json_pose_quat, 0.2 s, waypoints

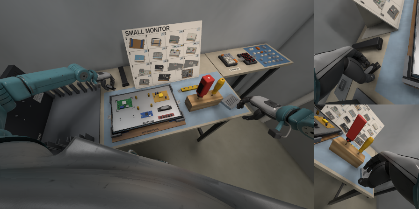R 456 -292 125, 15 7 -99, 89 41 17, 34, tips 15 23 125, 21 72 125, 4 71 125. L 513 451 8, 0 1 -100, -99 15 0, 33, tips 15 -23 124, 21 -71 125, 4 -71 125. Base. Head 16 58. Camera 127 18 563, 51 14 -85, 27 -96 0
{"right": {"position": [0.456, -0.292, 0.125], "rotation": [0.046, 0.537, 0.839, 0.072], "gripper": 0.034, "thumb": [0.015, 0.023, 0.125], "index": [0.021, 0.072, 0.125], "middle": [0.004, 0.071, 0.125]}, "left": {"position": [0.513, 0.451, 0.008], "rotation": [0.002, -0.653, 0.757, 0.002], "gripper": 0.033, "thumb": [0.015, -0.023, 0.124], "index": [0.021, -0.071, 0.125], "middle": [0.004, -0.071, 0.125]}, "base": [0.000, 0.000, 0.000], "head": [0.272, 1.013]}

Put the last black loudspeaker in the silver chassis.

{"right": {"thumb": [0.015, 0.022, 0.125]}, "left": {"gripper": 0.024, "thumb": [0.015, -0.028, 0.124], "index": [0.021, -0.066, 0.125], "middle": [0.004, -0.066, 0.125]}}
